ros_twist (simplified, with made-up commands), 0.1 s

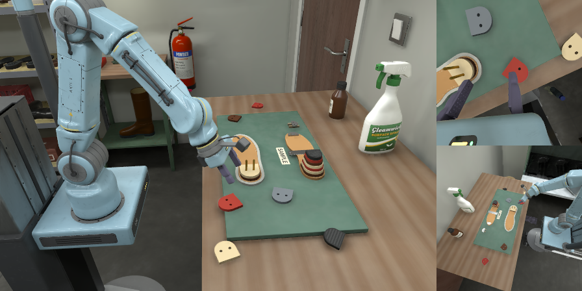R 485 -132 98, 45 -15 -88, -31 -95 0, 68. Base. Camera 456 -762 584, 0 85 -52, 100 -3 -4

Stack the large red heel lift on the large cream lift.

twist: {linear: {x: -0.016, y: -0.007, z: -0.008}, angular: {x: 0.02, y: 0.04, z: -0.30}}
gripper: {position: 0.068}
cmd_vel: {linear: {x: 0.000, y: 0.000}, angular: {z: 0.00}}
